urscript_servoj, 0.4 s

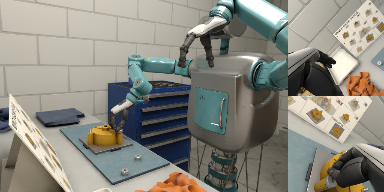R joints 105 35 -112 112 48 -77 105, 534 -160 897, 2 0 -100, 95 -30 1, 0, tips 26 52 118, 22 56 125, 4 58 125. L joints 113 48 -55 116 83 -112 62, 447 220 1212, 0 0 -100, -100 0 0, 96, tips 15 12 123, 21 -106 124, 4 -106 125. Torso joints 271. Base. Camera 902 709 1226, -49 -86 -18, -87 49 4
servoj([1.8267, 0.6151, -1.9570, 1.9601, 0.8410, -1.3427, 1.8391]) # right
rq_move(255) # right
set_thumb([0.026, 0.052, 0.118]) # right
set_index([0.022, 0.056, 0.125]) # right
set_middle([0.004, 0.058, 0.125]) # right
servoj([1.9766, 0.8453, -0.9675, 2.0234, 1.4572, -1.9474, 1.0770]) # left
rq_move(0) # left
set_thumb([0.015, 0.012, 0.123]) # left
set_index([0.021, -0.106, 0.124]) # left
set_middle([0.004, -0.106, 0.125]) # left
set_torso([0.271])
set_base([0.000, 0.000, 0.0000])

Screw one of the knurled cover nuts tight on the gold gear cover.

servoj([1.8261, 0.6155, -1.9558, 1.9629, 0.8403, -1.3455, 1.8409]) # right
rq_move(253) # right
set_thumb([0.020, 0.071, 0.107]) # right
set_index([0.019, 0.031, 0.113]) # right
set_middle([0.005, 0.046, 0.119]) # right
servoj([1.9773, 0.8468, -0.9661, 2.0256, 1.4590, -1.9482, 1.0781]) # left
set_base([0.000, 0.000, -0.0004])
